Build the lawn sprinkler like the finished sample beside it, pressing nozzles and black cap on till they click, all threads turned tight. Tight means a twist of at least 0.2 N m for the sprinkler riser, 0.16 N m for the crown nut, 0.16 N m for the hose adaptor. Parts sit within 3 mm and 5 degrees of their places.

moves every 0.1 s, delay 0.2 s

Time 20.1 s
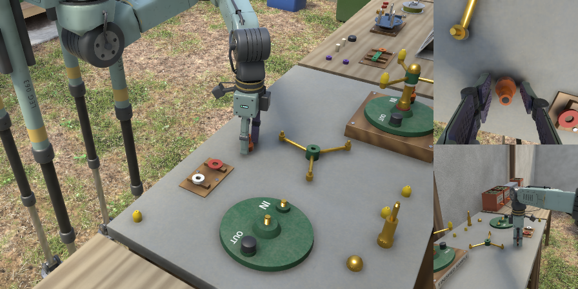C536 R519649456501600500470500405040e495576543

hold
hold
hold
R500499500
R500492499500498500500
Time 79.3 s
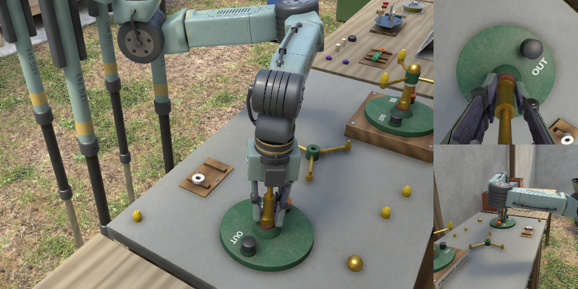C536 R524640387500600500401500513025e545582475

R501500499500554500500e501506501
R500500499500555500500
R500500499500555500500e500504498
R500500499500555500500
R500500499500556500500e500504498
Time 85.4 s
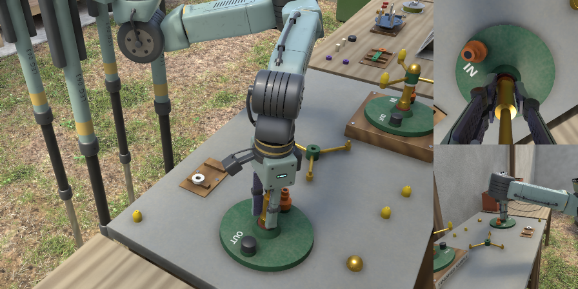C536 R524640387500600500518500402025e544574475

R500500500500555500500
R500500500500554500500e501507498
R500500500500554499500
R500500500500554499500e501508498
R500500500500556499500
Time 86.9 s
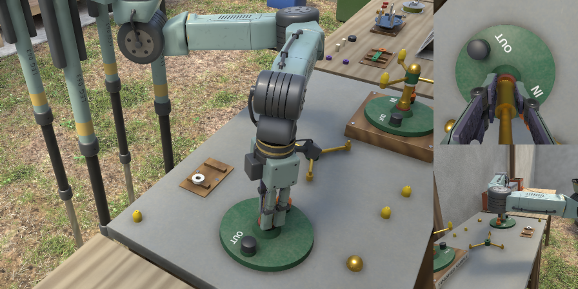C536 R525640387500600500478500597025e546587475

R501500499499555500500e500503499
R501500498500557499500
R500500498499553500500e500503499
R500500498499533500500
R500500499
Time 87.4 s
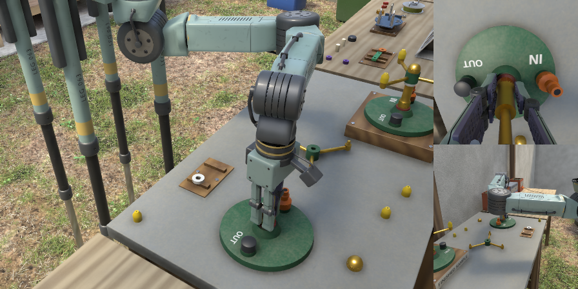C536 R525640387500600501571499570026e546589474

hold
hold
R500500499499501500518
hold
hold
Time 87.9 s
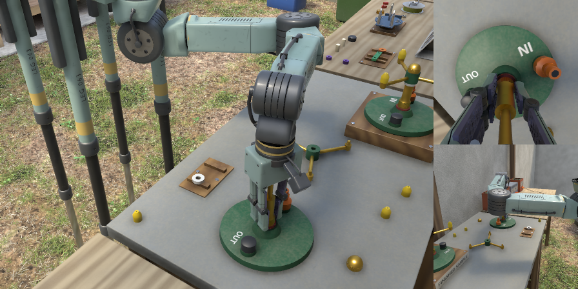C536 R525640387500600500588500547025e546590474

hold
hold
hold
R500495500
R500485500
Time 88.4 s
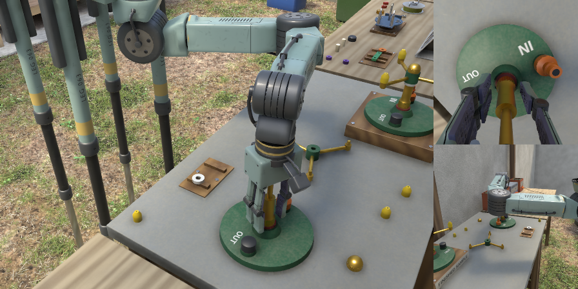C536 R525640387500600500589500546043e546590474

R500471500
R500458500e496474496
R500451500e493458499
R500449500500499500500e491457498
R497457503500497500500e493471500
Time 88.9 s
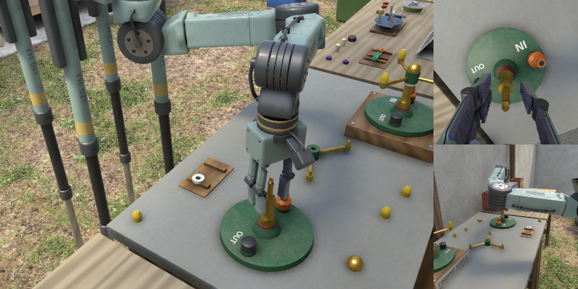C536 R525626387500600500589500546043e545584473

R493470508500496500500e496484503
R486486515501493500500e499491510
R477502523501490500500e502496517
R472515529500488500500e505503523
R470525532500485501500e505505525
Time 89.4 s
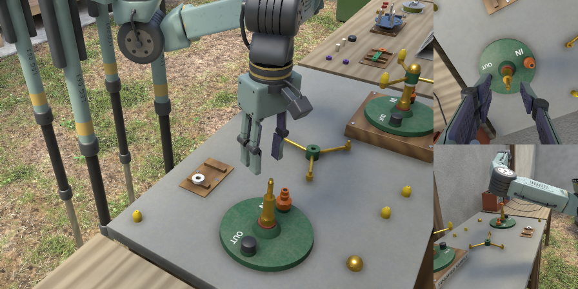C536 R520609392501600500584500554043e542569476

R470532533500483501500e504506524
R471534531500483501500e503506521
R471535530501483501500
R471535530501483501500
R472533529500486501500e504516511
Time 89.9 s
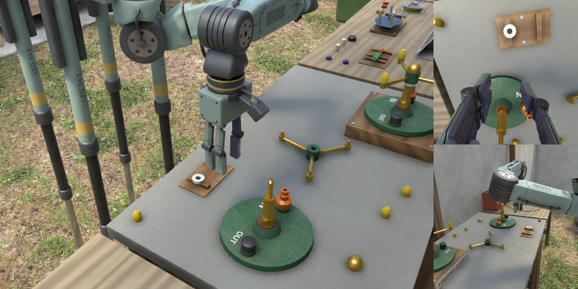C536 R504624409501600499565500576043e545571488

R476529526500489500500
R482523519500492501500
R490516510
R495509504
R498504502501500500500
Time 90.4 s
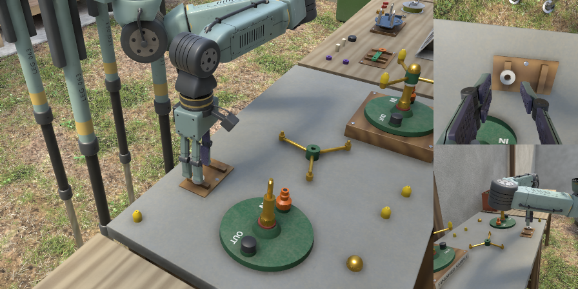C536 R491640422500600499547500588043e546577494

hold
hold
R501505500
R502511500
R502512500
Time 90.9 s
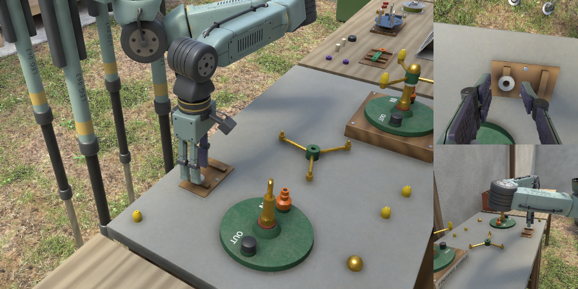C536 R491642423500600500547500588043e547578494

R501510500
R500506500
hold
hold
hold
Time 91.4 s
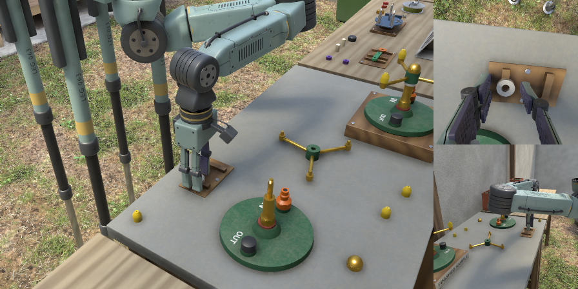C536 R491647423500600500547500588043e547581494

R500500500500500500460
R500500500500500500460
R500500500500499500460
R500500500500499500460
hold
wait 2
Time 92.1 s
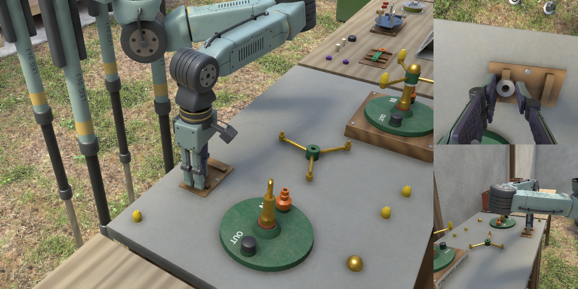C536 R491647423500600500546500589026e547581494

hold
hold
hold
R500495500
R501487500500498500500e498491502
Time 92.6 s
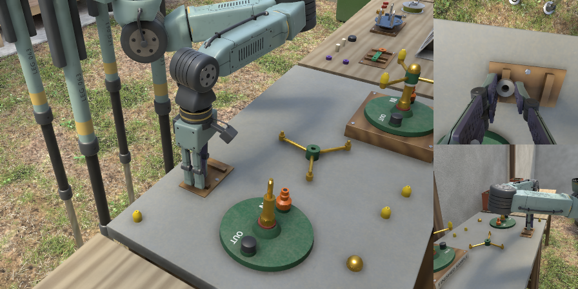C536 R491647423500600500546500589025e547581494

R505478496500492500500e497485503
R511468488500483500500e497482501
R517463482500474500500e495478497
R521464477500468500500e493473495
R524466474500464500500e492473493
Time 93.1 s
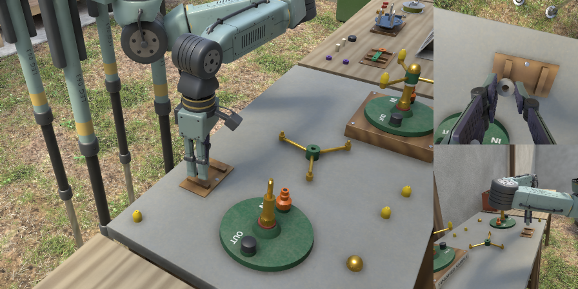C536 R493638421500600500534500594025e546576494

R527468472500462500500e493478490
R527470471500462500500e497493484
R528471470500461500500e497494482
R529474469500462499500e493485482
R529477470499466499500e495492479
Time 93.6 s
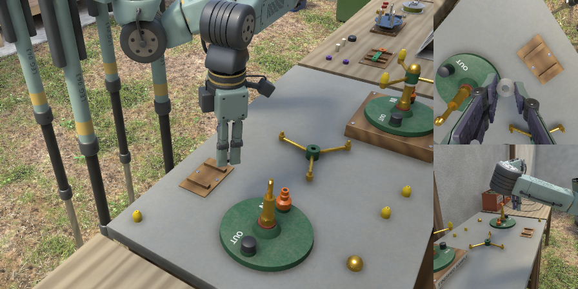C536 R507619406499600500468500595024e543565489

R528481471499471499500e498502477
R525489474500478499500
R519496480500485499500
R510504490500493499500
R504507496499497499500
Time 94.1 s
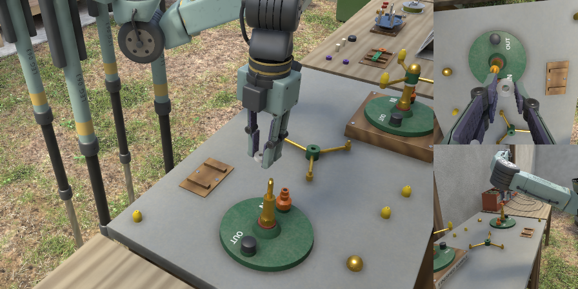C536 R522607390499600500420499560024e540562477

hold
hold
hold
R500508500
R500515501
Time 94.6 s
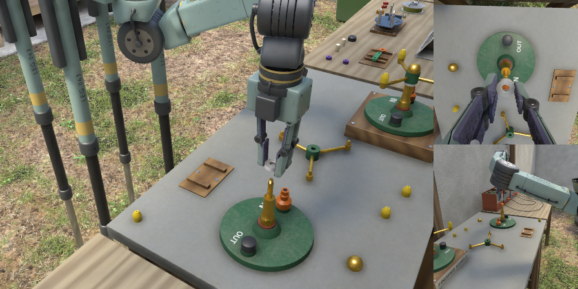C536 R524609387500600500416501554024e540563475

R500516501
R500513500e502505501
R499512500e501503500
R500512500e501503500
R500516500e502506499
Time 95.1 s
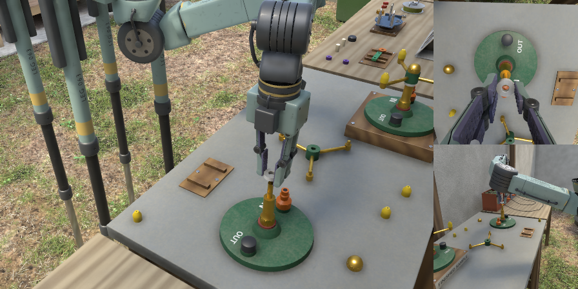C536 R525615388500600500416501554024e541566476

R500520500500500501500e503509499
R500522500
R500516501
R500508501
hold
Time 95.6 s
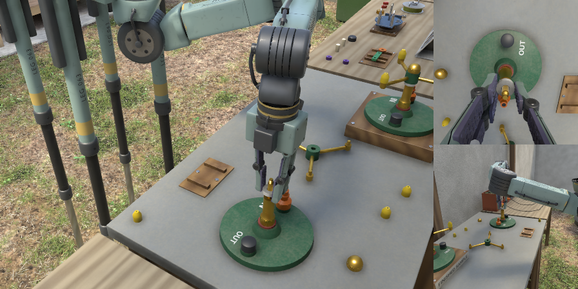C536 R524624387500600500416500554024e543569476

hold
R500501500501500500523
hold
hold
hold
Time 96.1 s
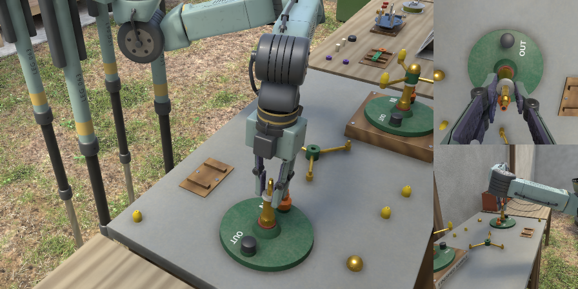C536 R524626387500600500416500554026e543570476

hold
hold
R500498500
R500491500
R500483501
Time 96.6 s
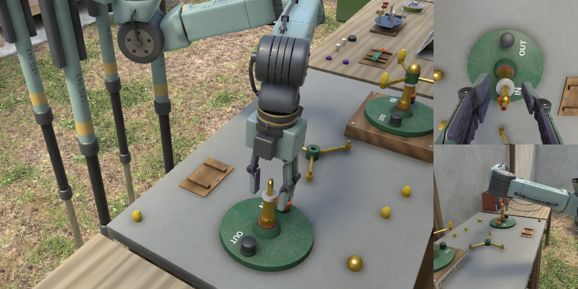C536 R524626387500600500416500554048e543571476

R502481505
R506484512e499491512
R514493525500499500500e502495527
R521503538500498500500e505502540
R525509545500497500500e505506548
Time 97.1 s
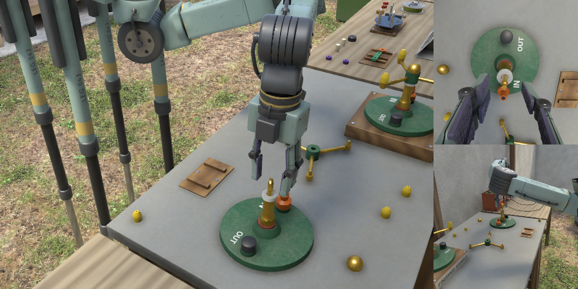C536 R526619390500600500416500554048e542567478

R525512546500497500500e502508549
R524515546500497500500e499510547
R524516545501497500500e497511545
R525517545501496500500e495512544
R524519544501496500500e493513542
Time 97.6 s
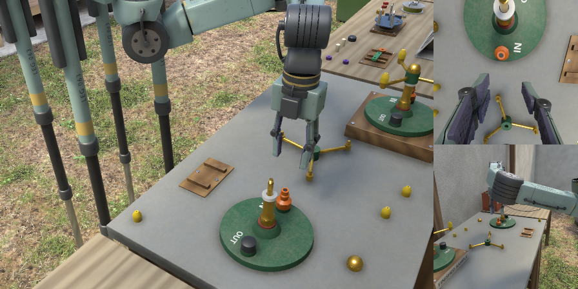C536 R538624413500600499413501549048e544570503

R524520544501497500500e490511541
R523520544500497500500e488512539
R521518539500498500500e488512534
R518515532501498500500
R511513520501499500500
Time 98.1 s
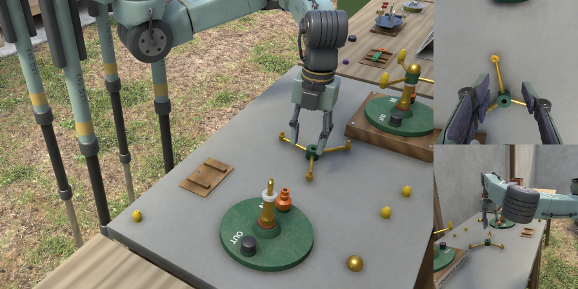C536 R552634437500600499410500544048e540577527

R505511511
R502506504
hold
hold
hold
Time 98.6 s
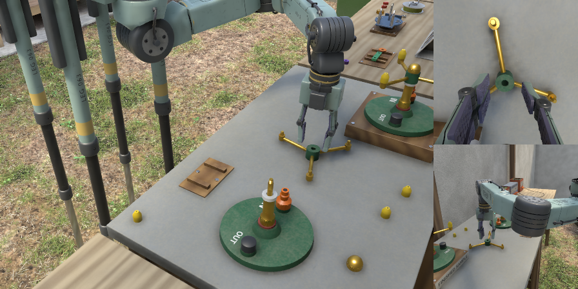C536 R557640448500600500409500542048e536582536

R500506500
R500511500
R501512500
R501510500
hold
hold
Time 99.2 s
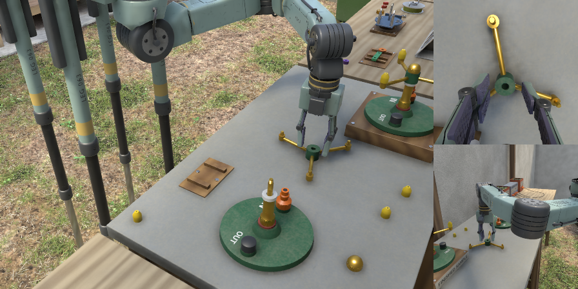C536 R558644448500600500409500542048e537584535

R500500500
hold
R500500500500500500460
R500500500500500500460
R500500500500500500460
R500500500500500500460
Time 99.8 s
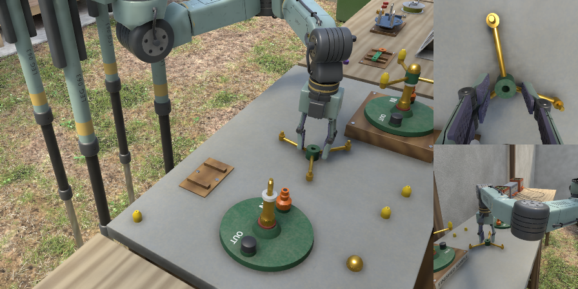C536 R558645447500600500409500542046e537585535

R500500500500500500463
hold
hold
hold
R500499500
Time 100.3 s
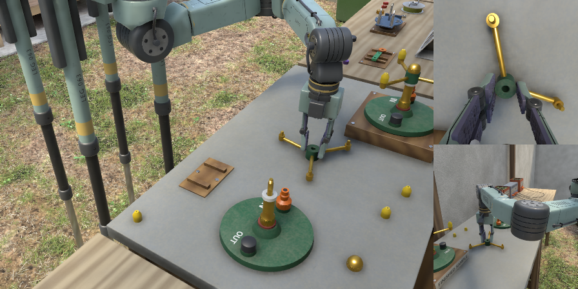C536 R558645447500600500409500542030e537585535

R500492500500499500500e499492500
R499481498500497500500
R496469493500492500500
R492460486500486500500
R488459478500482500500e503472481
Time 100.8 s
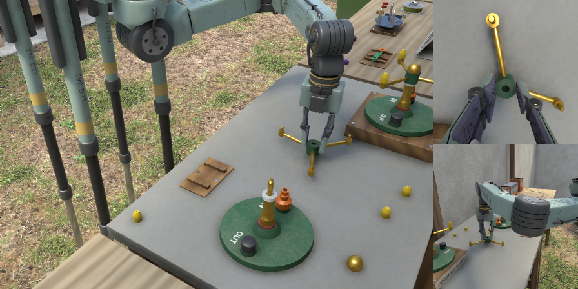C536 R557640447500600500408500539030e537582535

R486461472500480500500e503469475
R483464468500478500500e503471471
R482468466500476500500e502473470
R481470464500475500500e502476468
R480472463499475500500e506489465
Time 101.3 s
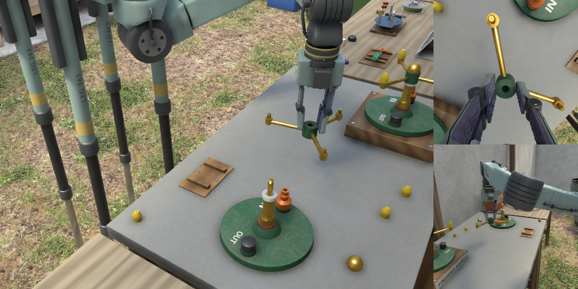C536 R550619433500600500400500502030e538568524

R479474461499474500500e505490462
R479477460500474500500e504492459
R478480460500475500500e502493458
R477482459500476500500e499492457
R477486458499478500500e500499455
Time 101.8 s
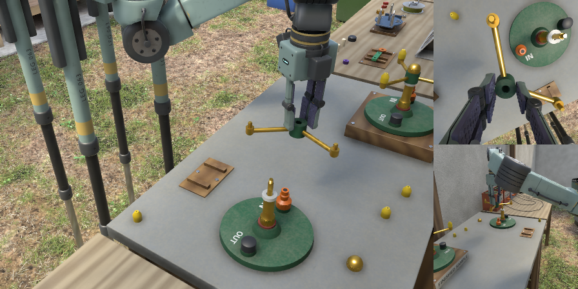C536 R538605412500600500410500455030e540559503

R477491458499480500500e498501456
R480500463499484500500e495498463
R484506471500488500500e495498472
R491509482499493500500e498501484
R497510492e500503495
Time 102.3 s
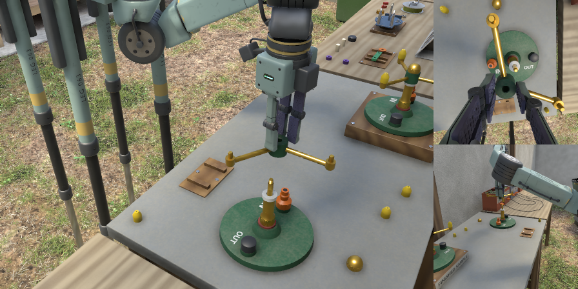C536 R526601390500600500433500426030e539557480

R499507498
R500502500500500500500
hold
hold
R500506501
R499513501
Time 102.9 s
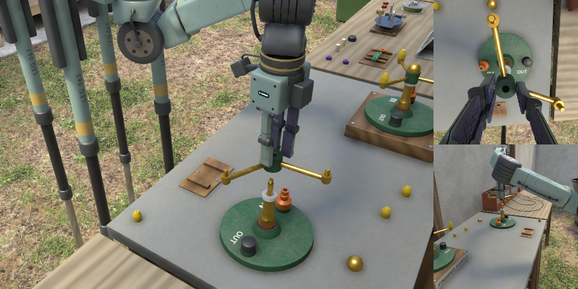C536 R524604387500600500436500423030e538558475

R499515501
R500512501
R500510500
R500510500
R500513500
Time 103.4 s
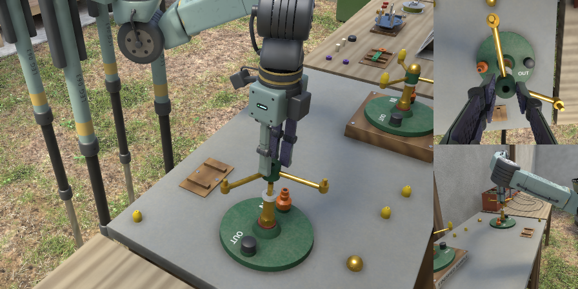C536 R524610387500600500436500423030e539561476

R500516500e502504501
R500517500
R499513500
R499507501
hold
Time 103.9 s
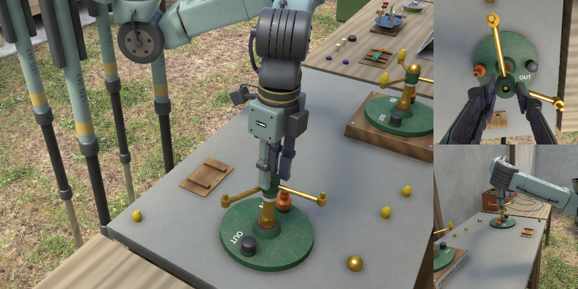C536 R524618387500600500436500423030e541564476

hold
R499500501500500500513
hold
hold
hold
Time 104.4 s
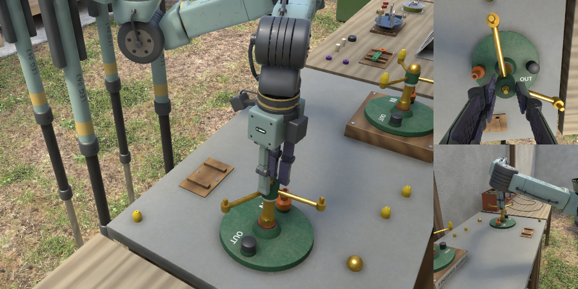C536 R524620387500600500436500423031e541565476

R500498499
R500492499
R500484498500499500500
R498478491500495500500
R496474481501491500500
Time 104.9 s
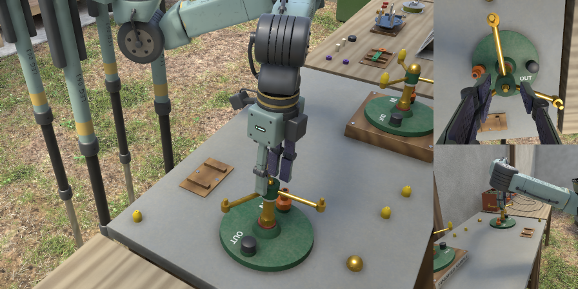C536 R524618387500600500436500423043e541564476

R495470471501486500500e484483470
R495467464500482500500e483489463
R497470460499479500500e483498459
R501475457500478500500
R507486458500478500500
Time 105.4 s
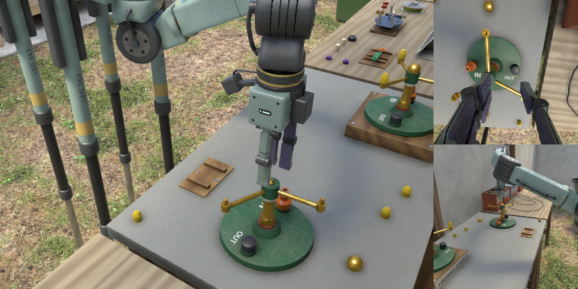C536 R522603375500600500453500412043e535558463

R512497461499478499500
R519512467499478499500
R524524474500477499500
R529534484500475499500
R531539494499474499500e506516498
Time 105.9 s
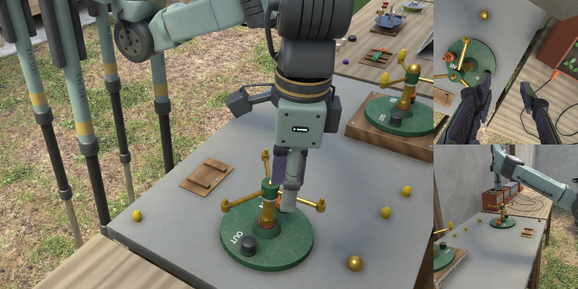C536 R526598354499600500492500400043e523560441

R533542503499473499500e513516507
R532541509499474499500e517516512
R531540515499475500500e520515517
R530537519500476500500
R529535524500478500500
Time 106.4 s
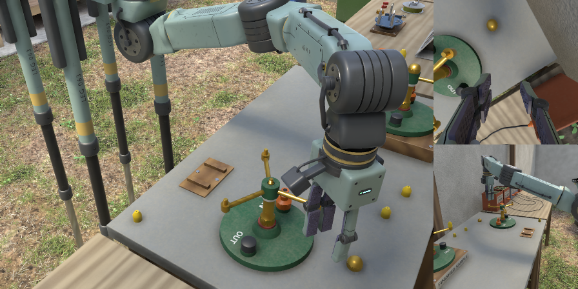C536 R543618351500600500541500409043e526570439

R527532526500481500500
R524526526500485500500
R518520523500488500500e512503522
R512516515500493500500e507501515
R506511507500497500500e504504507
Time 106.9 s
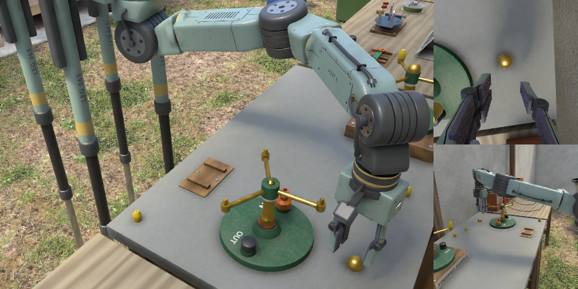C536 R558636364500600500572500431043e536577452

R502507503
hold
hold
hold
hold
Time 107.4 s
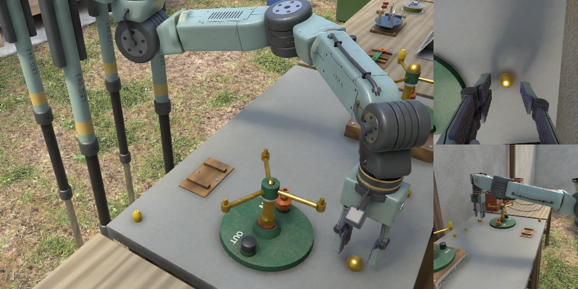C536 R561642368500600500577500436043e539578456

R501509499
R501517499
R501518499
R501515500500500499500
R500508500
hold
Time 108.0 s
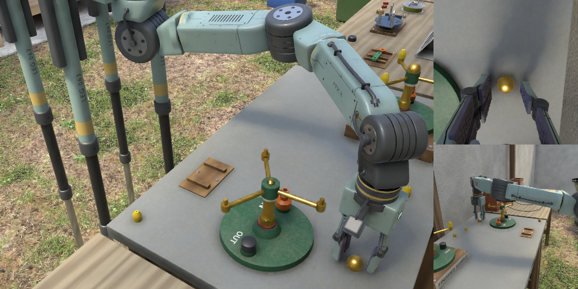C536 R562647368499600500577501436043e539581455

hold
R500500500500500500460
R500500500500500500460
R500500500500500500460
R500500500500500500463
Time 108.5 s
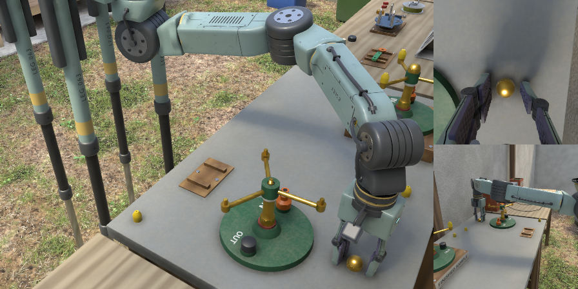C536 R562649368500600500577500436042e539582455

hold
hold
hold
hold
R500499499
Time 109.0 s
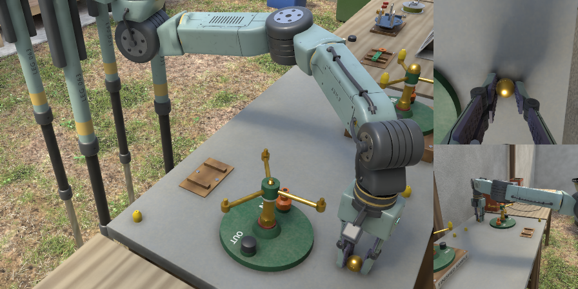C536 R562649368500600500577500436025e539582455

R498492497
R495482494
R488472487
R481466479500499500500e486482481
R475461476
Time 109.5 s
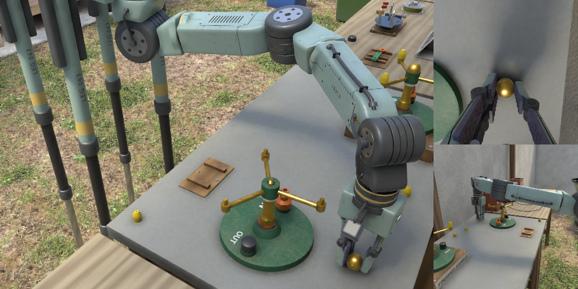C536 R561646367500600500577500436025e538581454

R472458475500498500500
R470459477
R468461480500499500500
R464461485500499500500e482479487
R461463491500498500500e485478493
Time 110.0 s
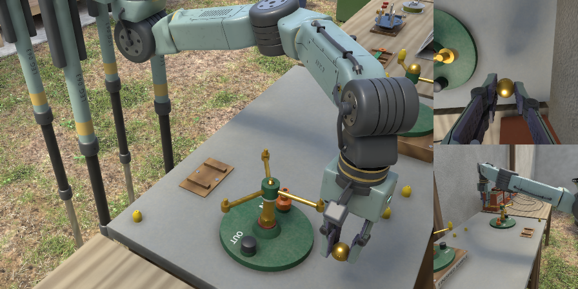C536 R547625355500600500579500438025e529572443

R461469503500498500500e494479505
R464477515e503480517
R472485530500499501500
R480492542500498501500
R491499551e524495548
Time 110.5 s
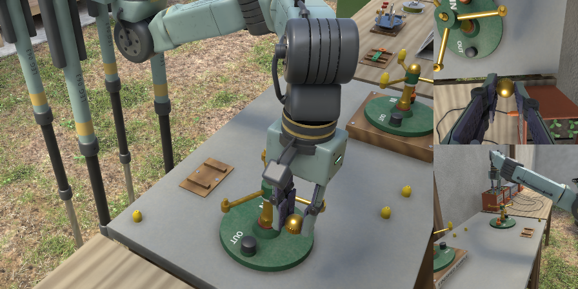C536 R527607353501600500580499440025e524560443

R499503555501499501500e525504550
R506505550501499502500
R508505541501499501500
R507506527
R504507514
